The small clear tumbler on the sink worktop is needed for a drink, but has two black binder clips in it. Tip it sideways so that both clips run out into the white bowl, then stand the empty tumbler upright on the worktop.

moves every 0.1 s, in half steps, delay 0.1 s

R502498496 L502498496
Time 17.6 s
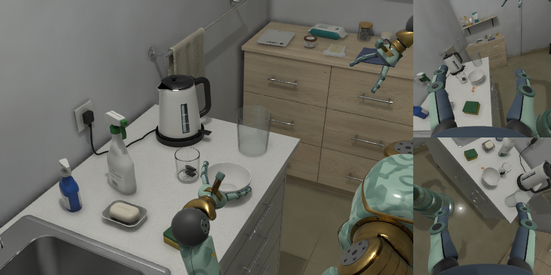C533 R593638530432573499464468588083t500451596i500549597e657652504 L505653447540507592584537461084t500550596i500451597e511702383

R502502496 L502502496
R500512498e494518506 L500512498e498512494
R500526498e492536512 L500526498e496524492
R500536498e492546510 L500538498e496536492
R502546496e496550504 L502546498e500544490
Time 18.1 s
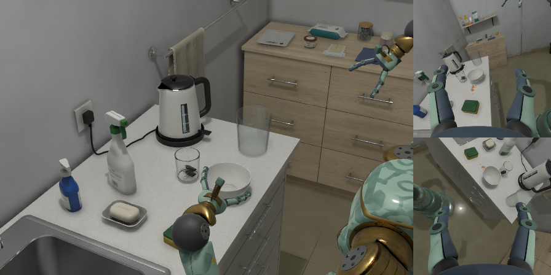C533 R593643530432573499464468588083t500450596i500549597e656659505 L504658448539507592584537461084t500550596i500451597e510707381

R502552496e498552500 L502552496e502548490
R502548498e498550502 L502550496e502546494
R502538498e496544504 L500540498e498540498
R500536496e496540504 L500536498e496536498
R500536496e496540504 L502536498e496536498
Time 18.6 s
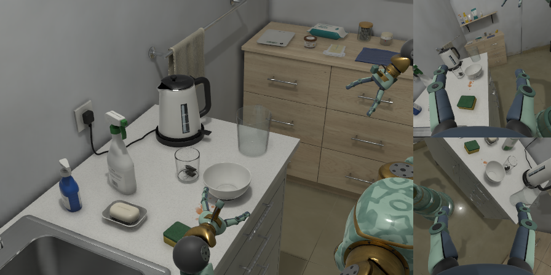C533 R593656530432573499464468588083t500450596i500549597e656672506 L504671448540507592584537461084t500550596i500451597e510719379

R502536498e496540502 L502536496e496538498
R502536498e496540502 L502536496e496538498
R502536496e496540504 L502536498e496538498
R502538496e496542502 L500538498e496538498
R502538498e494542504 L500538496e496538498
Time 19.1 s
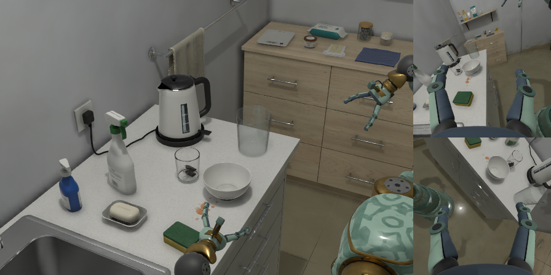C533 R593667530432573499464468588083t500450596i500549597e655683506 L504682448539507592584537461084t500550596i500451597e509730378

R502536498e494542504 L502536496e496538498
R502534496e494540504 L504534498e494536498
R502528496e492538508 L504526498e490532500
R502514496e490526510 L502514496e490520500
hold
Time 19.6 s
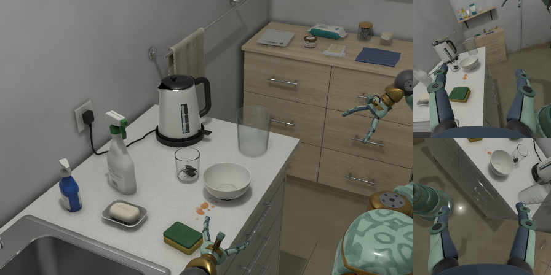C533 R593675530432573499464468588083t500450596i500549597e653694508 L505690447540507592584537461084t500550596i500451597e507739378

hold
hold
R502500498
hold
R492502500
R474504505500504502500
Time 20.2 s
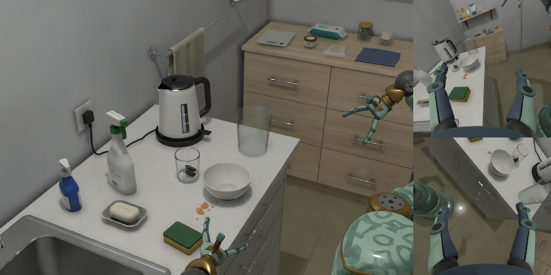C533 R593675530432573499464468588083t500450596i500549597e653694508 L505690447540507592584537461084t500550596i500451597e507739378

R452506513498508502500
R429510522496512504500
R411514527496514504500
R401516529496514504500
R399516531494516506500
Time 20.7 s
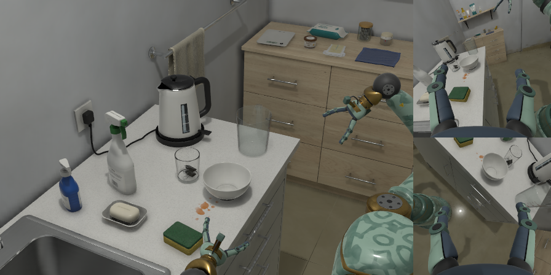C533 R578678535430572503472469591083t500450596i500549597e647692514 L505690447540507592584537461084t500550596i500451597e507739378

R401518531494518506500
R401518531496518506500
R401518531496518506500
R401520531494520508500
R401522529494520508500
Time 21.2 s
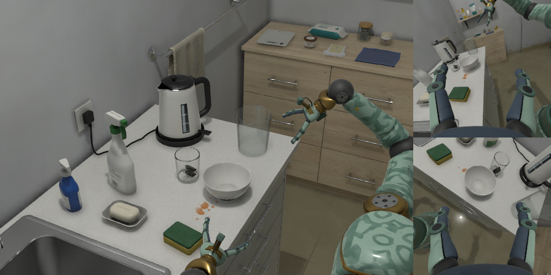C533 R549683544428569511489473596083t500450596i500549597e628694528 L505690447540507592584537461084t500550596i500451597e507739378

R401524529494520506500
R403526531494522506500
R403528531494524508500
R403530531492526508500e416516503
R405532531492528510500e418508499
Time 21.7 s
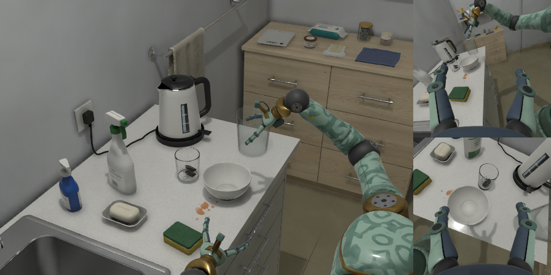C533 R519691554427564523513481597083t500450596i500549597e598701534 L505690447540507592584537461084t500550596i500451597e508738378

R409538531490532510500e420514492
R415542529490534510500
R425542524490534510500
R443542520490532510500
R460540515492530510500
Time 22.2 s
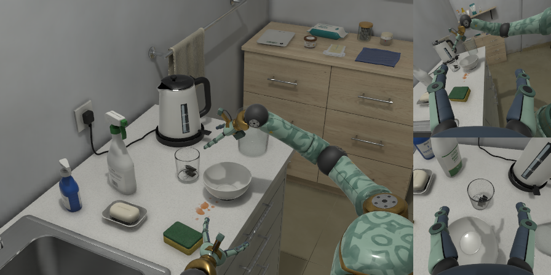C533 R497701562430561537541491591083t500450596i500549597e581704532 L504690447540507592584537461084t500550596i500451597e507739378

R474534511492526508500
R486524506494518506500
R494512502498510504500
R500504498500504502500
hold
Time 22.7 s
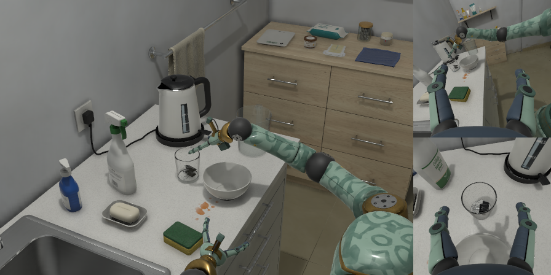C533 R489710565435559548558499581083t500450596i500549597e575707529 L505690447540507592584537461084t500550596i500451597e507739378

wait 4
R504496498
hold
hold
hold
R498514496
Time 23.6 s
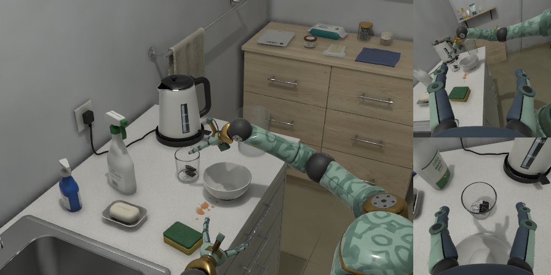C533 R490710565435559548559500581083t500450596i500549597e575707529 L505690447540507592584537461084t500550596i500451597e507739378

R492532494
R484552498
R476566505498500500500
R470562513
R469548519
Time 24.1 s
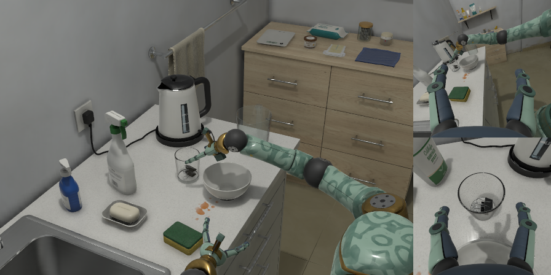C533 R485722566435559547559500581083t500450596i500549597e571712527 L505690447540507592584537461084t500550596i500451597e507739378

R475532517
R482520513
R492508506
R500500500
hold
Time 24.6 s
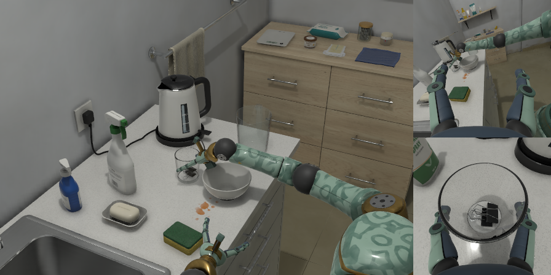C533 R479729570435559547559500581083t500450596i500549597e565712524 L504690447540507592584537461084t500550596i500451597e507739378

hold
Rt500505500i500495500
hold
Rt500505500i500496500
Rt500504500i500496500
Rt500503500i500496500
Rt500503500i500500499
Rt500503500i500501500
Rt500505501i500489502
Rt500518501i500468500
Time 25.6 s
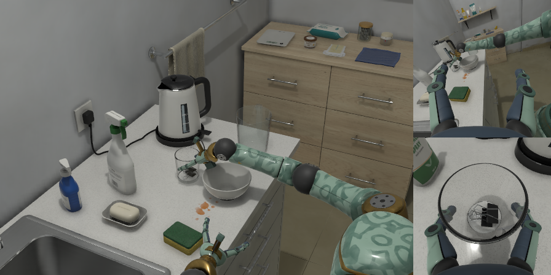C533 R479729570435559547559500581074t500459596i500544596e565712524 L504690447540507592584537461084t500550596i500451597e507739378

Rt500531498i500451491
R502488498t500535496i500450488
R502472496500502502500t500536494i500451486
R504452492494502506500
R510436484484504512500
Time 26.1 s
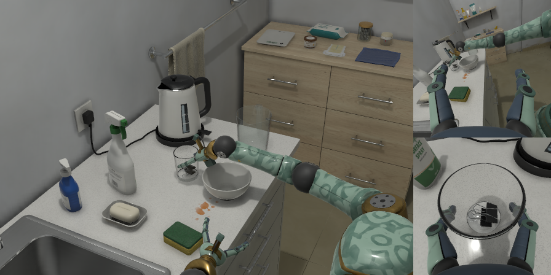C533 R479726570434559547559501580069t500460597i500540597e565711524 L504690447540507592584537461084t500550596i500451597e507739378

R513434478477506519500
R515440474473506521500
R517448469473506523500
R519452467473506523500
R521460467473506521500
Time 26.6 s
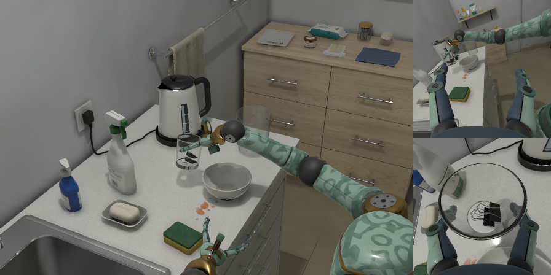C533 R482710563426556538561530573069t500461597i500541597e569709527 L505690447540507592584537461084t500550596i500451597e507739378

R523468467473506521500
R523478465473506521500
R523486463473506521500
R523494467475506521500
R521498471479504519500
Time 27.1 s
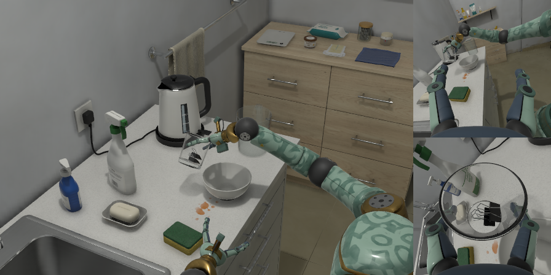C533 R488704554418550528556559558069t500461597i500541597e577712529 L505690447540507592584537461084t500550596i500451597e507739378

R517500477482504515500
R514500484486504510500
R508500488492502506500
hold
hold
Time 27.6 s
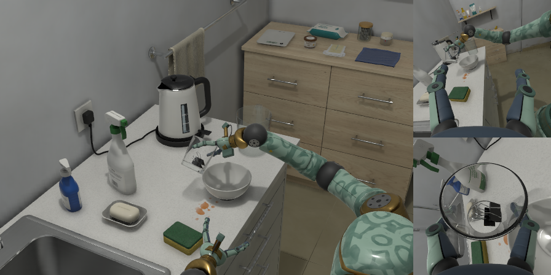C533 R491705550414544525551572548069t500462597i500541597e583716530 L505690447540507592584537461084t500550596i500451597e507739378

hold
R506500492494500504500
R512502486488502510500
R517506477482504515500
R521510471477506519500e524532493
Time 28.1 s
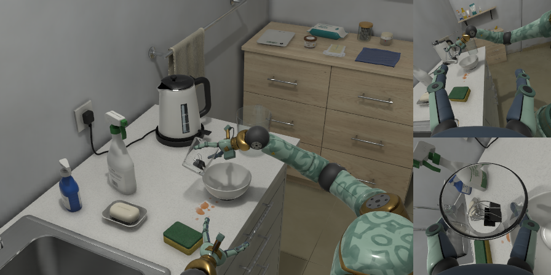C533 R493706547412541522547578541069t500462597i500541597e586718530 L505690447540507592584537461084t500550596i500451597e507739378

R523514469473508523500
R521518469471508523500
R519518473471506523500
R517516475473506523500
R515514480473508523500
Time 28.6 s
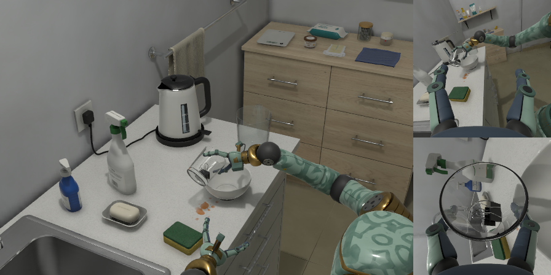C533 R498711540406527520531594515069t500462597i500542597e595728528 L505690447540507592584537461084t500550596i500451597e508739378

R512514486471508523500t500533495i500448486
R508512492471506523500
R508508498473506523500
R508506504473506523500
R508504508471506523500
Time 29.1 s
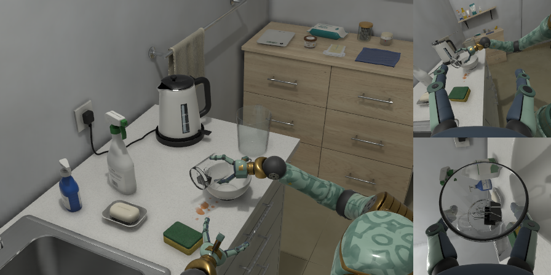C533 R500714539403513520510599487069t500462597i500542597e597738522 L505690447540507592584537461084t500550596i500451597e507739378

R510500508473506523500
R510496506475506521500
R510494506477506519500
R510494506478506517500
R510492506478504517500
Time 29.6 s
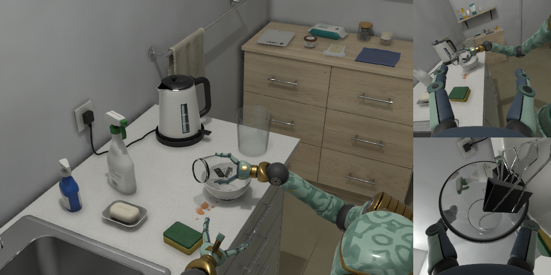C533 R502714541403500524491593464069t500462597i500542597e597745516 L505690447540507592584537461084t500550596i500451597e507739378

R508490504478504517500
R508490504480504517500
R508490504482504515500e492514486
R508492504484504512500e492510490
R506494502488502508500
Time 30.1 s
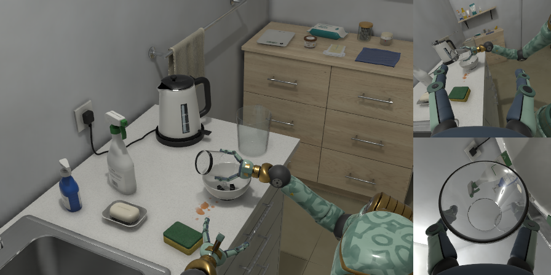C533 R504712543405492529477582448069t500462597i500542597e595750511 L505690447540507592584537461084t500550596i500451597e507739378

R504494500494502504500
hold
hold
hold
R500498496506498498500
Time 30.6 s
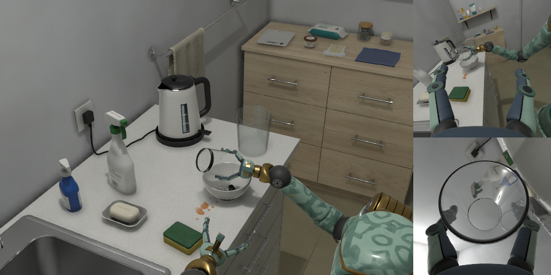C533 R504712543405491530475581446069t500462597i500542597e594750510 L505690447540507592584537461084t500550596i500451597e507739378

R498502494512496494500
R496504492518496487500
R492506490523494481500
R492506490527492479500
R492504490527492479500
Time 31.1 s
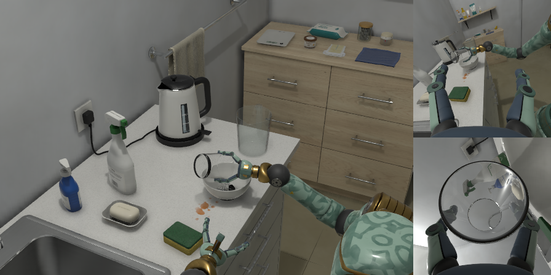C533 R502714541403499524490592461069t500462597i500542597e597745516 L505690447540507592584537461084t500550596i500451597e507739378

R492500488527494479500
R492500488529492479500
R494496488529492479500
R496492488529492479500
R496490490529492479500
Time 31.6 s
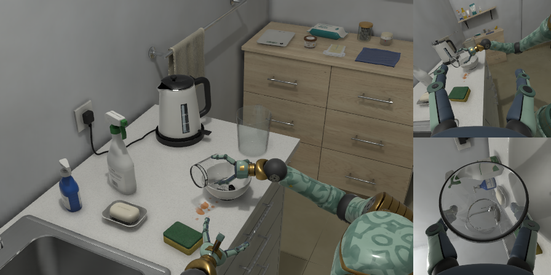C533 R500714539403513518511599488069t500462597i500542597e598737523 L505690447540507592584537461084t500550596i500451597e507739378

R496488494527494479500
R496484500527494479500
R494482506527494479500
R490482512527494479500
R486480516529494479500
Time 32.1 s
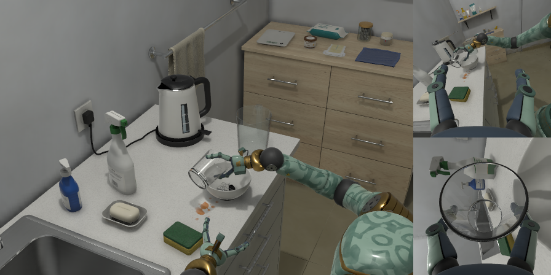C533 R498711540406528518531594516069t500462597i500542597e594727528 L505690447540507592584537461084t500550596i500451597e507739378

R485478522529494479500
R483476525527494479500
R481478527527494479500
R481480527529494479500
R481482529529492479500
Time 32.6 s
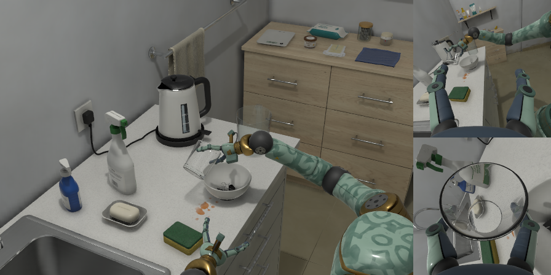C533 R493707547411540522546580540069t500462597i500542597e587720530 L505690447540507592584537461084t500550596i500451597e507739378

R479486531527494479500
R479492531527494479500
R479496531529494479500
R481502531529494479500
R481508531527494479500
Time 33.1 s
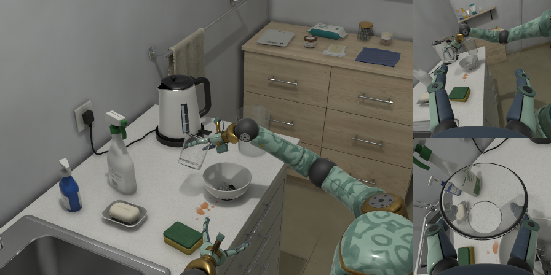C533 R486705557420552530557552564069t500462597i500542597e575711529 L505690447540507592584537461084t500550596i500451597e507739378

R481518531527494479500
R483526531529494479500
R485536528529494479500
R485542526529494479500
R489546524527494479500
